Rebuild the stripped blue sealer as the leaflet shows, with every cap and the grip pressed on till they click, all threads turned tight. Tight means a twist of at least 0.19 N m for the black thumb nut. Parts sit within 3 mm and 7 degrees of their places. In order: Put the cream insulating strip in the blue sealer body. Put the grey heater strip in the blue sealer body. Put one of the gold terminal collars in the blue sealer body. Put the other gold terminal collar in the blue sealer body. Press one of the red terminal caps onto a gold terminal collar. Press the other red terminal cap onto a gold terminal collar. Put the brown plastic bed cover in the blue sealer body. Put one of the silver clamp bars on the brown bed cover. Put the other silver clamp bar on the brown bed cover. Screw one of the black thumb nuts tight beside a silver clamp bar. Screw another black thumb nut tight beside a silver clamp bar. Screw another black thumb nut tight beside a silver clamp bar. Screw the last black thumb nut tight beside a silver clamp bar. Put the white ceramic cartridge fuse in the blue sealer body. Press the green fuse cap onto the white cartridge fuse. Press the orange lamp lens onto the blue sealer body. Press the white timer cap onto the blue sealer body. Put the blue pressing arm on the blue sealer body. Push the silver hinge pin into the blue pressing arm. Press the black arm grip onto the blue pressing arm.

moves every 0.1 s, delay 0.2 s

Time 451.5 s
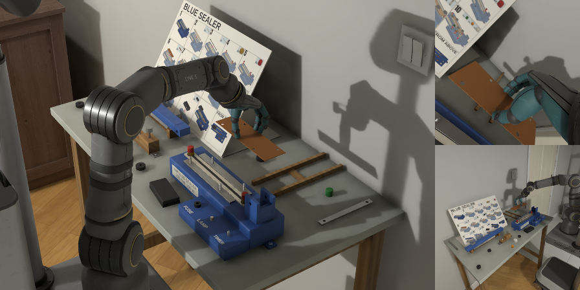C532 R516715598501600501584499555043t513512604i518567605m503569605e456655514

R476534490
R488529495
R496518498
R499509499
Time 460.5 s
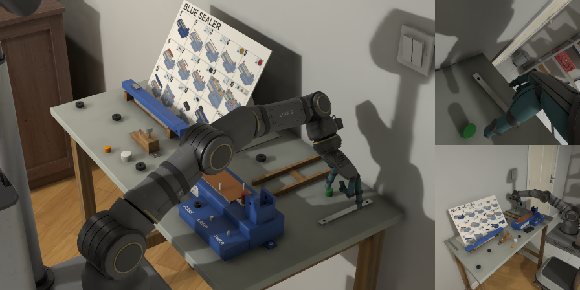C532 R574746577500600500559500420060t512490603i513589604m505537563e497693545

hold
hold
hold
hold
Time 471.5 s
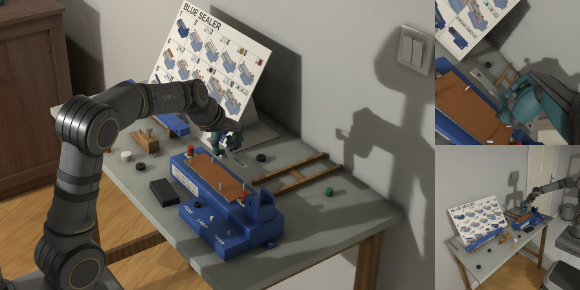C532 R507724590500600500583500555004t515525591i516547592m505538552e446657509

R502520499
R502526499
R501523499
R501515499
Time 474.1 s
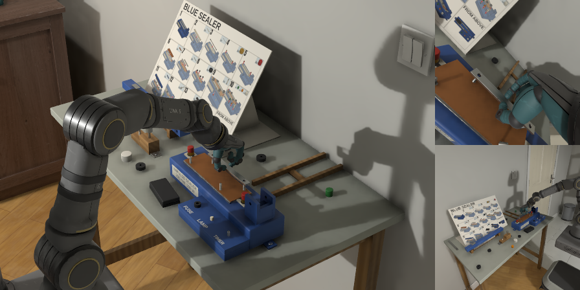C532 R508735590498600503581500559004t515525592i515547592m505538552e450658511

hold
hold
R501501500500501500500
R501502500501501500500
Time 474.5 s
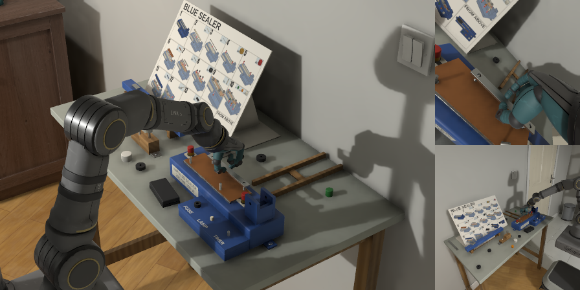C532 R508736590498600503580500559004t515525592i515547592m505538552e450658511

R501503500
R500504499
R500505499
R500506499
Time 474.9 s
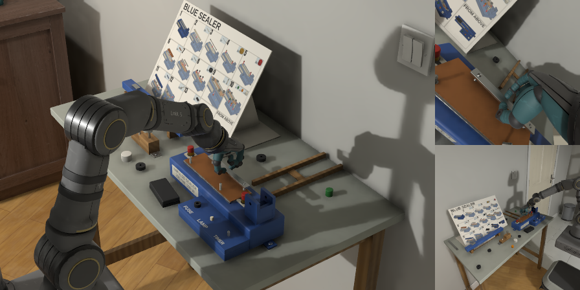C532 R508737590498600504581500559004t515525592i515547592m505538552e450658511

R501505500
R501504500
R501503500
hold
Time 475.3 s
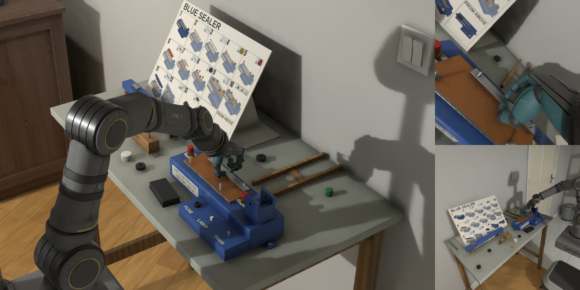C532 R508739590498600504581500559004t515525592i515547592m505538552e450658512

hold
Rt500518489
hold
hold
hold
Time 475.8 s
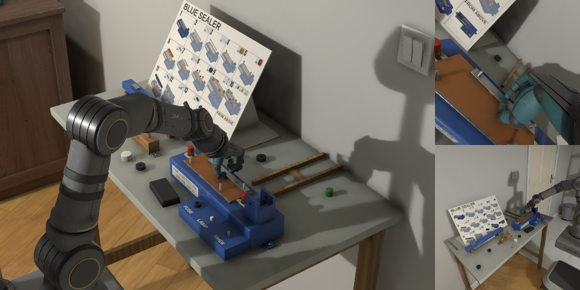C532 R508740590498600504581500559004t515525592i515547592m505538552e450658512

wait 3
R500501500t500509495i502490494
Rt501500500i500499500
Rt500499500i500501500
Rt499498500i499502500
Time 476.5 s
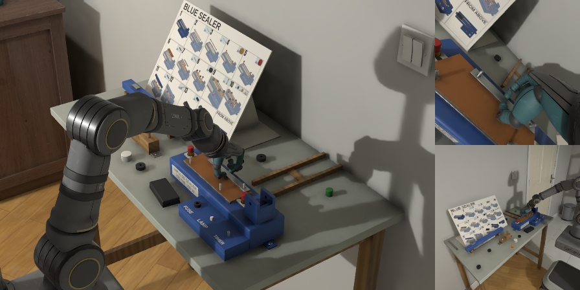C532 R508740590498600504581500559004t515525591i516547592m505538552e450658512

Rt500497500i500503500
Rt500496500i500503500
R501500499t499492501i499509499m500499504
Rt499493500m500500505
Ri499505499m500500506
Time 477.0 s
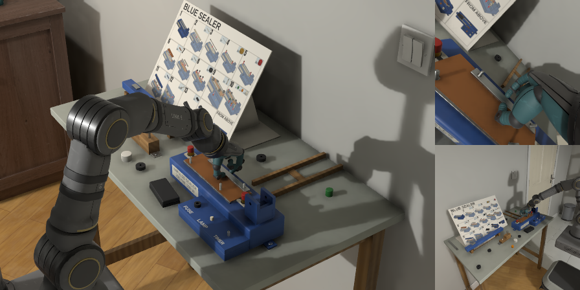C532 R508740590498600504581500559008t515523591i515550593m505538552e450659512

Rm500500505
Rt500499499m500500504
Rt500500499m500499503
Rt500502500
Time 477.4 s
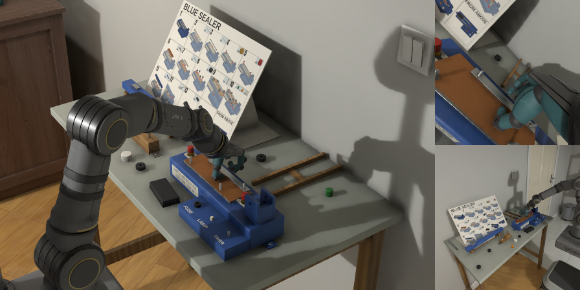C532 R508740590498600504581500559018t514516591i514557591m505537559e451659512

Rt500505500
Rm500500501
hold
R501498500
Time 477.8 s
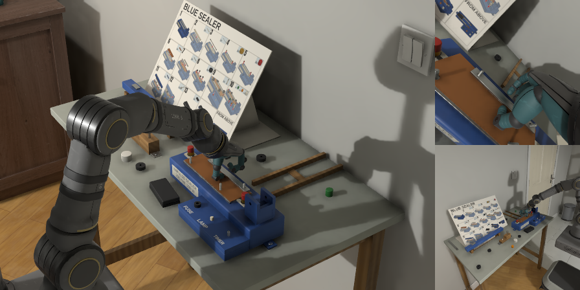C532 R508740590498600504581500559014t514520590i514557591m505536562e450659512

R500490500
R500480500
R500470500
R501466499
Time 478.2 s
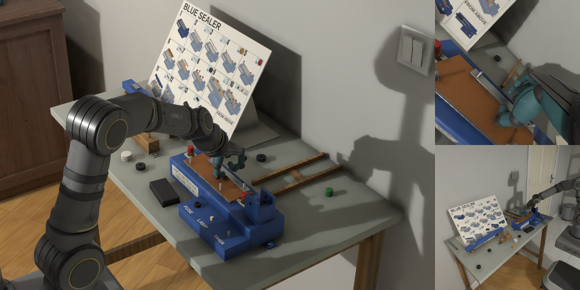C532 R508738590498600504581500559013t514521590i514557591m505536562e450658512

R501469499
R501476499
R501486499
hold
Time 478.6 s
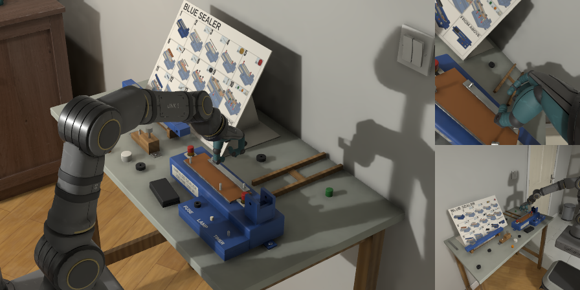C532 R508728590498600504581499559013t514521590i514557591m505536562e448657509

hold
hold
hold
B500501500
B501505500
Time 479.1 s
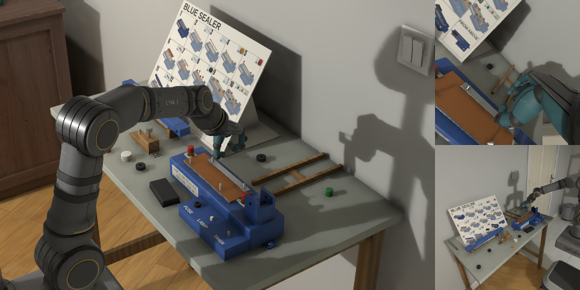C532 R508726590498600504581500559013t514521590i514557591m505536562e447657508

R500500500 B501511500
B502517500
B502523500
B503528500
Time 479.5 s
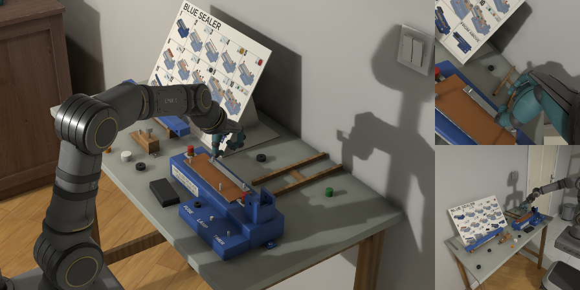C532 R507726593498600504581500559013t514521590i514557591m505536562e446657510

B503533500
B504538500
B504543499
B504548499
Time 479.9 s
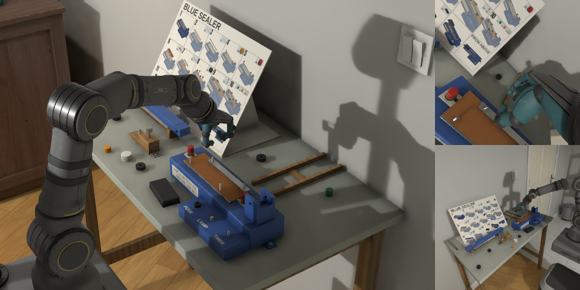C532 R499726606498600504581500559013t514521590i514557591m505536562e438657525

B505552500
B505556500
B506560500
B506563500
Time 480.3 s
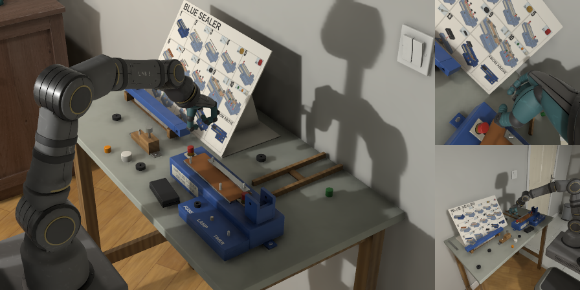C532 R490726623498600504581500559013t514521590i514557591m505536562e431657539

B506565500
B506568499
B507570499
B507572500
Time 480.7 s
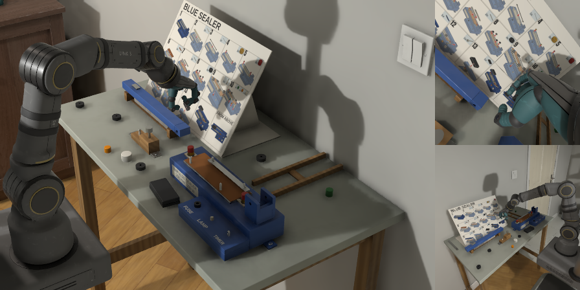C532 R478726648498600504581500558013t514521590i514557591m505536562e418657563

B507573500
B507574499
B507574499
B507573500
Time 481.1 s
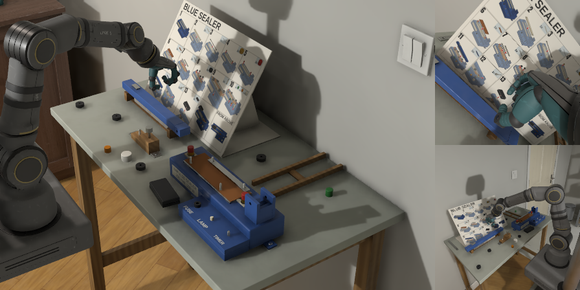C532 R463726676498600504581500558013t514521590i514557591m505536562e404657590

B507573500
B507572500
B507570499
B507568499
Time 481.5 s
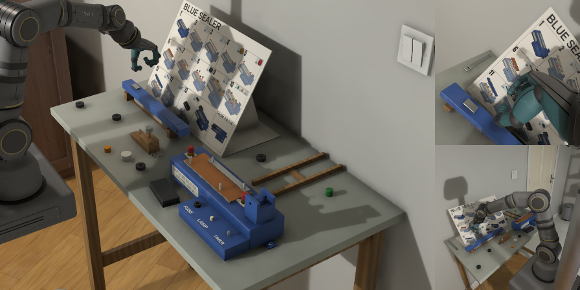C532 R448726704498600504581500558013t514521590i514557591m505536562e389657619

B506566500
B506563500
B506559500
B505556500
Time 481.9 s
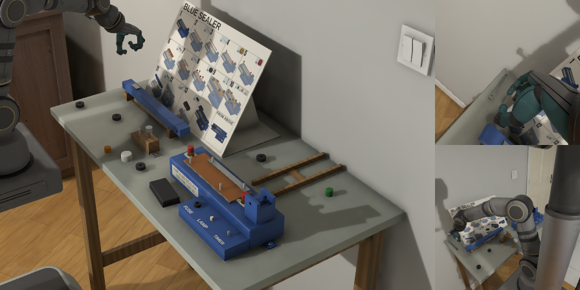C532 R435726730498600504581500558013t514521590i514557591m505536562e375657646

B505552500
B505548499
B504543499
B503538500
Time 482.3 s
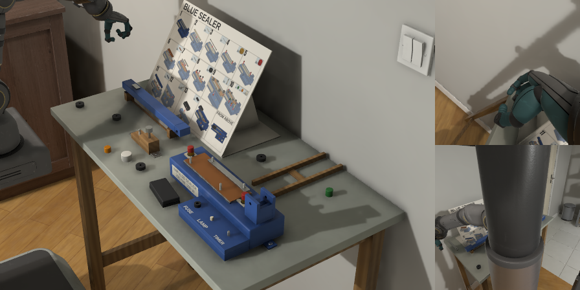C532 R424726751498600504581500558013t514521590i514557591m505536562e364657667

B503533500
B503528500
B502523500
B502517500
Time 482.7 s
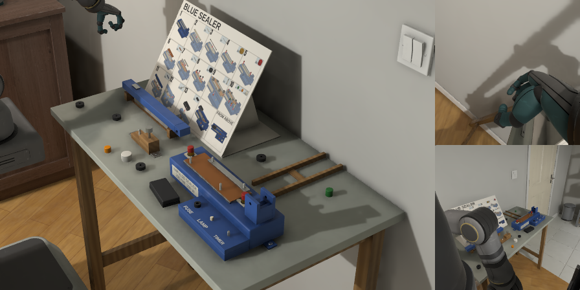C532 R416726765498600504581500558013t514521590i514557591m505536562e356657682

B501511500
hold
hold
hold
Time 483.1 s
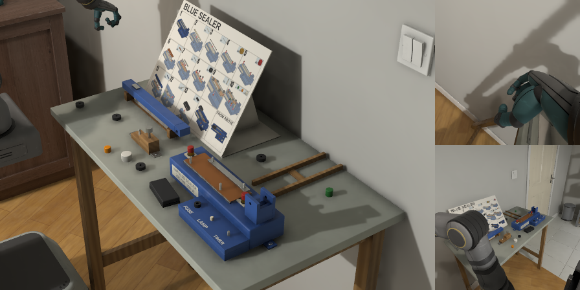C532 R413726771498600504581500558013t514521590i514557591m505536562e352657690

hold
hold
hold
hold
R502500500500501501500
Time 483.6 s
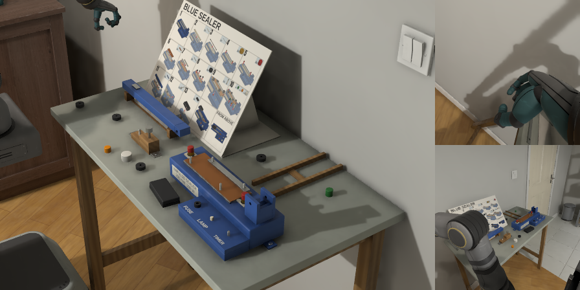C532 R413726771498600504581500558013t514521590i514557591m505536562e352657690

R508501500500505502500
R518502499500511505500
R530505498500518508500
R542509495499526510500
R552514491498534511500
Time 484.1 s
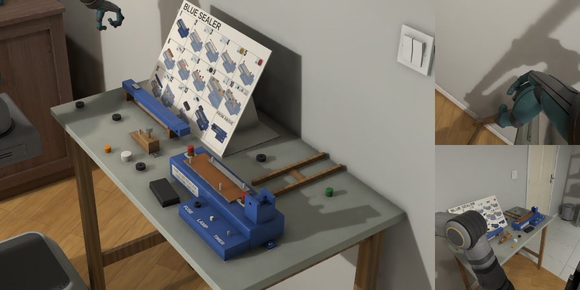C532 R417726771495600504586503552013t514521590i514557591m505536562e354657691

R560519486497541510500
R564523480496546508500e542535531
R564527474494549505500e542541531
R560529468493551502500e539546530
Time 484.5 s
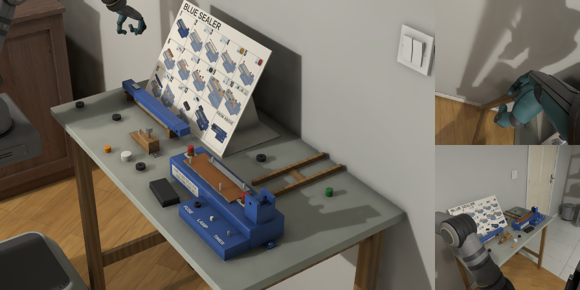C532 R437732767483598507598517507013t514521590i514557591m505536562e368667702

R553528466492550498500e534549528
R543526466491547494500e528549525
R533522468491543492500
R524518473492536491500
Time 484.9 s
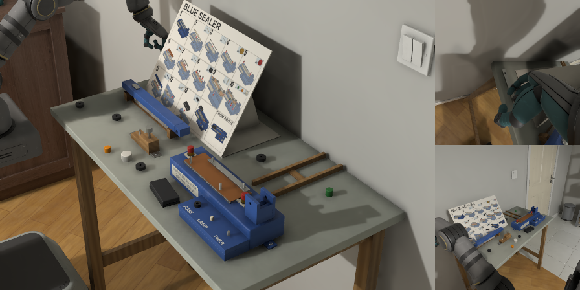C532 R454741758485599508588517455013t514521590i514557591m505536562e378679709

R516513479493528491500
R509509485494519493500
R505504491496511495500
hold
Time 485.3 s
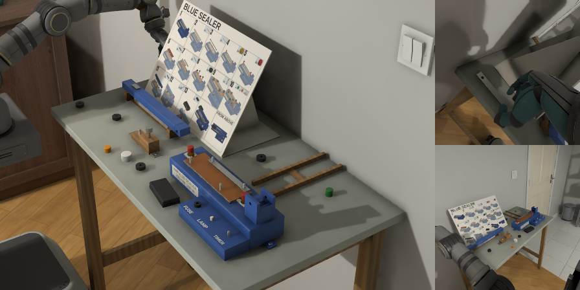C532 R463747748498600501561502421013t514521590i514557591m505536562e385695717

R501500498500502499500
hold
hold
hold
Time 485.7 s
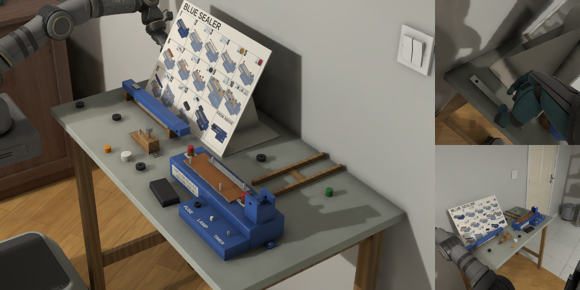C532 R464748747500600500558500418013t514521590i514557591m505536562e386697717

R501506497
R501512495
R502517494
R501519494500501500500
R501517496
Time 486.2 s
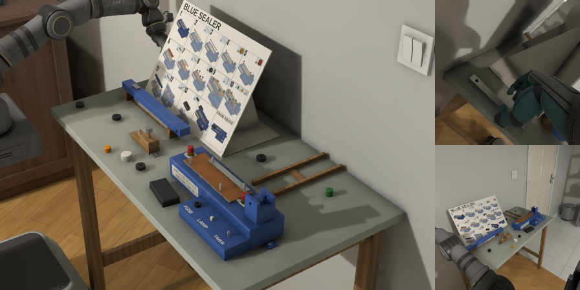C532 R464750746500600500558500418013t514521590i514557591m505536562e386697717

R501514498
R501509499
R500504499
hold
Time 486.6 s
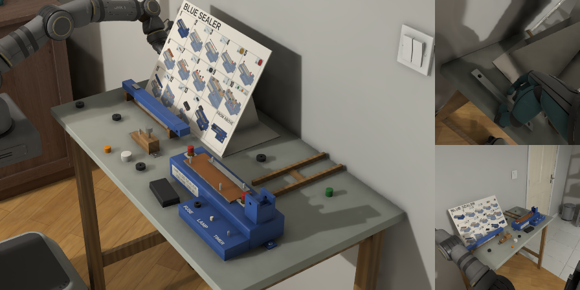C532 R464756745500600500557500418013t514521590i514557591m505536562e386698717

Rt500503499i500496499m500500499
Rt501509497i502491497m500500497
Rt502514495i503486494
Rt502515494i503487494m500500497
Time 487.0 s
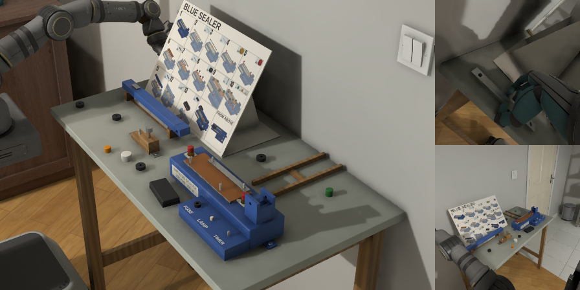C532 R464756745500600500557500418008t514524589i515553590m505536561e386697717

Ri502489495m500500497
Rt501514494i500487494
Rt501514494i498486493m500500497
Rt501515492i497485492
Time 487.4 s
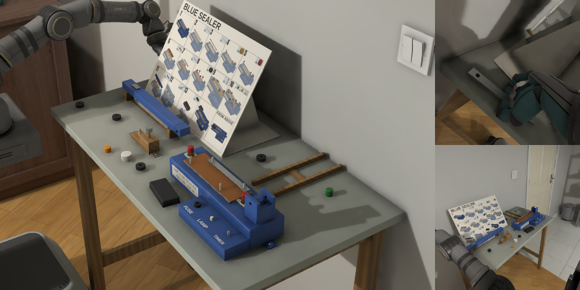C532 R464756745500600500557500418003t515528589i521550590m505536558e386697717

Rt503516492m500500497
Ri501484490
hold
R500500499t505516491m500501499
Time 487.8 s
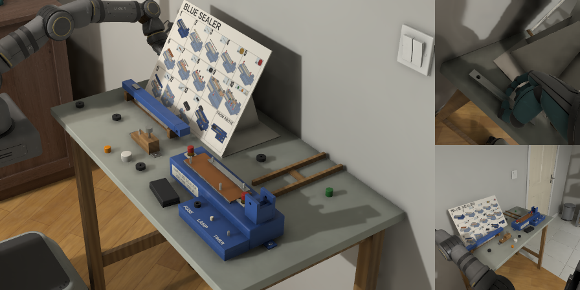C532 R464756745501600500557500418002t513529590i517551591m505536555e386697717

R500491499500498501500
R500480500500495501500
R499465500500489500500
R497456501500484500500
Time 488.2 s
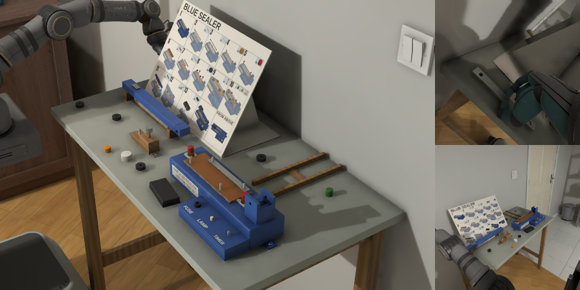C532 R464755745500600500558500419003t515528590i515550591m505537553e386697717

R493453502500480500500
R490455503500478500500
R485458504500477500500
R479461506500477500500e477461478
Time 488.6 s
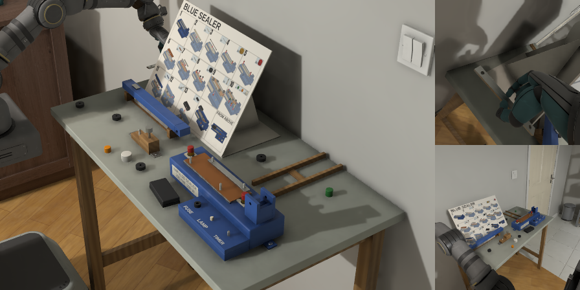C532 R463741746500600500572500431003t515528591i515550591m505537553e382687714

R471466509500477500500
R463472512500477500500
R455482514500476500500
R451490514500477500500
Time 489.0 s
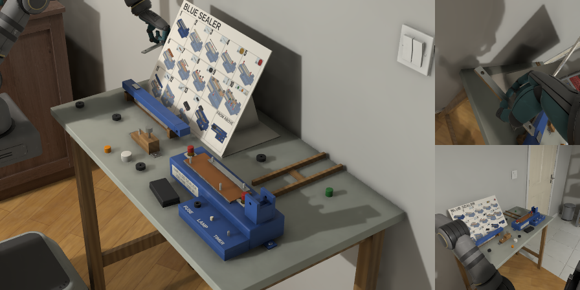C532 R453727749500600500590500456003t515528591i515550591m505537553e371670705

R455496508500478501500
R462498502500479501500
R472499493500481501500
R480500487500482500500
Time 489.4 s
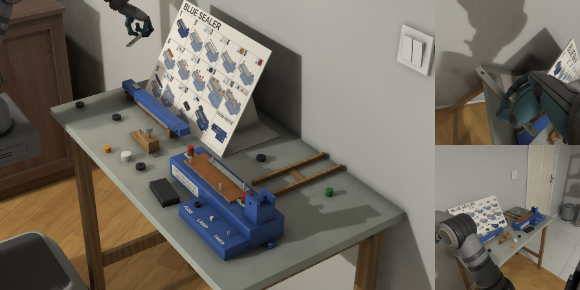C532 R439725752500600500598500479003t515528591i515550591m505537553e363663699

R487500479500481500500
R492500472500480501500
R498499463500478501500t501517489m500501499
R504499456500477501500
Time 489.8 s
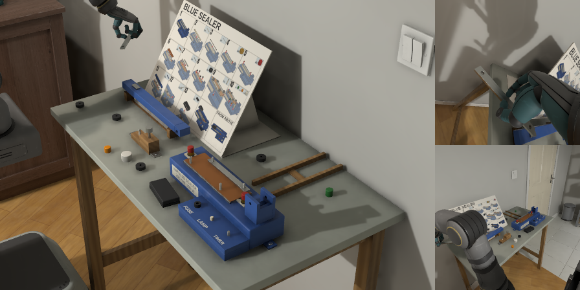C532 R432725747500600500600500501003t515528591i515550591m505537553e355658691

R509499449500477500500
R513499444500477500500
R515499443500477499500
R515499445500478499500
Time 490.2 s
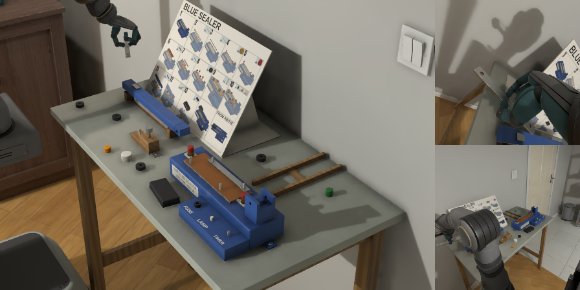C532 R434725730499600500595501531004t515528591i515550591m505538552e346655681

R512499454500481499500
R510499464500485500500
R507499476500490500500
R504500486500494500500
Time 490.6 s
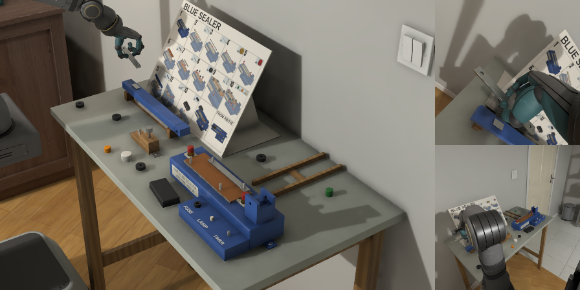C532 R438725715500600500587500550004t515528591i515550591m505538552e345654678

R502500493
R501500497
hold
hold
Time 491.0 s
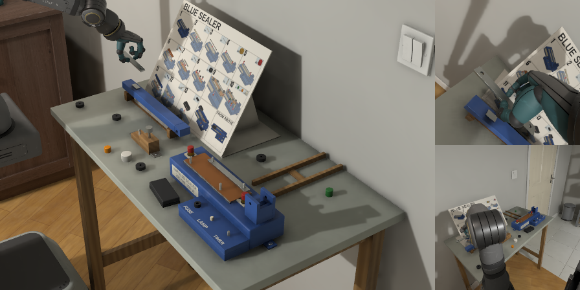C532 R439725710500600500583500556004t515528591i515550591m505538552e346654678

hold
B500498500
B499493500
B498485500
B497476500
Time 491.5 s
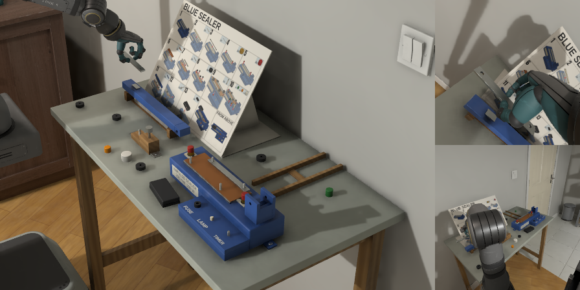C532 R440725709500600500583500556004t515528591i515550591m505538552e347654677

B496468500
B494461500
B493454500
R500499499500499500500 B493448500
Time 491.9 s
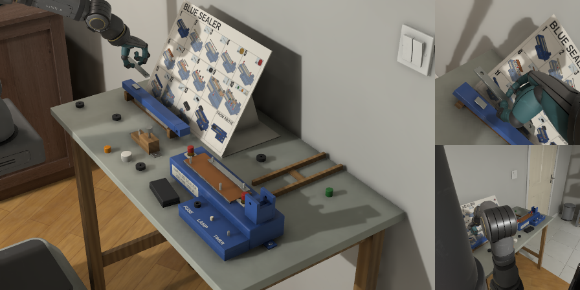C532 R445725699500600500583500556004t515528591i515550591m505538552e350654669

R501500499 B493443500
B492438500
B491435500
B490432500
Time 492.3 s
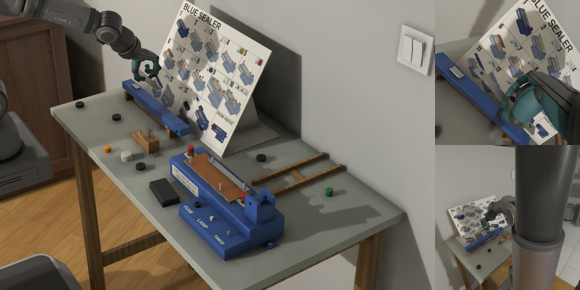C532 R454725678500600500583500556004t515528591i515550591m505538552e360654649

B490430500
B491430500
B491430500
B491431500
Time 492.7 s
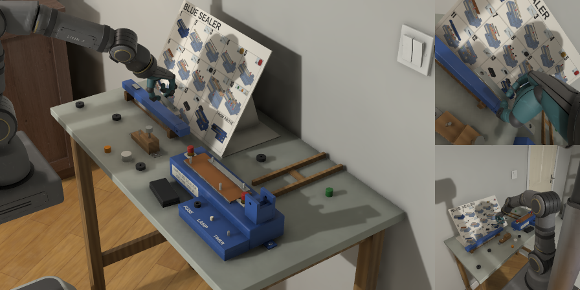C532 R469725647500600500583500556004t515528591i515550591m505538552e376654615

B491434500
B491437500
B492441500
B492446500
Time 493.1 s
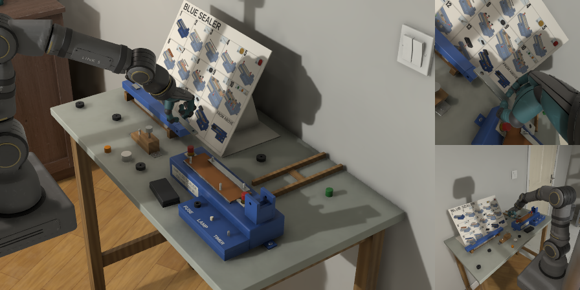C532 R480725623500600500583500556004t515528591i515550591m505538552e385654595

B493452500
B494458500
B496465500
B497473500
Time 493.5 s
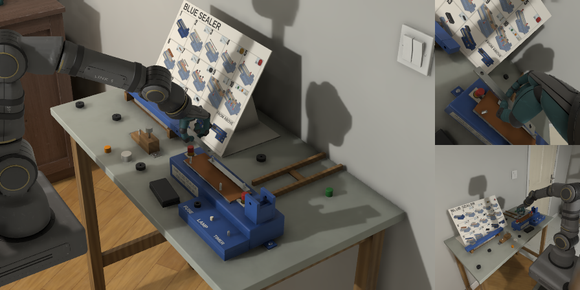C532 R490725602500600500583500556004t515528591i515550591m505538552e395654573

B497481500
B498489500
hold
hold
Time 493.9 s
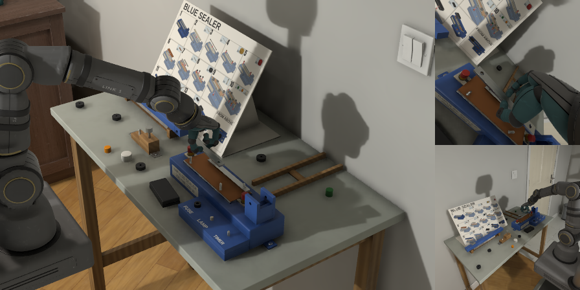C532 R494725593500600500583500556004t515528591i515550591m505538552e401654562

hold
hold
hold
R500510495
R500519491500501500500
